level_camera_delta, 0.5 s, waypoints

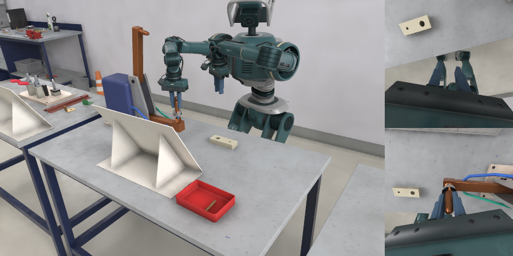R -105 531 1342, 0 100 0, -93 0 36, 19. L 95 509 1445, 0 100 1, -41 -1 91, 30. Base. Camera 710, -3 44 90, 100 6 0

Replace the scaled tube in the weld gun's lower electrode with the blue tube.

R502511500502500505482 L500500500 B500500500
